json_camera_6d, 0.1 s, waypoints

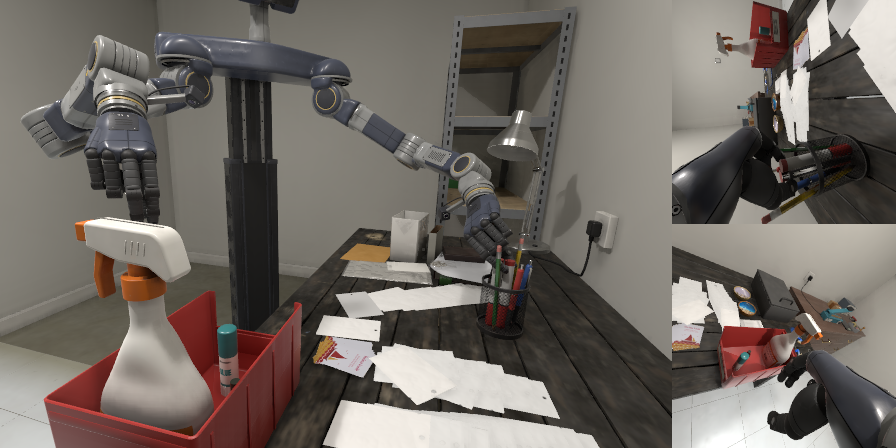R -266 -16 472, -2 98 22, 48 20 -85, 42, tips 15 19 125, 24 75 125, 6 75 125, -10 41 66, -22 39 59. L 317 75 634, 49 80 -35, 73 -16 66, 10, tips 15 -29 125, 15 -63 125, 7 -45 63, -10 -43 56, -22 -42 51. Camera 338, 2 -97 -22
{"right": {"position": [-0.266, -0.016, 0.472], "rotation": [0.876, -0.088, 0.475, 0.483, 0.201, -0.852], "gripper": 0.042, "thumb": [0.015, 0.019, 0.125], "index": [0.024, 0.075, 0.125], "middle": [0.006, 0.075, 0.125], "ring": [-0.010, 0.041, 0.066], "little": [-0.022, 0.039, 0.059]}, "left": {"position": [0.317, 0.075, 0.634], "rotation": [-0.474, 0.580, 0.663, 0.729, -0.163, 0.665], "gripper": 0.010, "thumb": [0.015, -0.029, 0.125], "index": [0.015, -0.063, 0.125], "middle": [0.007, -0.045, 0.063], "ring": [-0.010, -0.043, 0.056], "little": [-0.022, -0.042, 0.051]}}

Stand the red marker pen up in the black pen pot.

{"right": {"position": [-0.267, -0.016, 0.472], "rotation": [0.876, -0.088, 0.475, 0.483, 0.201, -0.852], "gripper": 0.043, "thumb": [0.015, 0.018, 0.125], "index": [0.024, 0.075, 0.125], "middle": [0.006, 0.076, 0.125], "ring": [-0.010, 0.041, 0.066], "little": [-0.022, 0.039, 0.059]}, "left": {"position": [0.310, 0.011, 0.633], "rotation": [-0.480, 0.580, 0.658, 0.729, -0.154, 0.667], "gripper": 0.014, "thumb": [0.015, -0.027, 0.125], "index": [0.015, -0.067, 0.125], "middle": [0.007, -0.043, 0.072], "ring": [-0.010, -0.042, 0.061], "little": [-0.022, -0.040, 0.057]}}
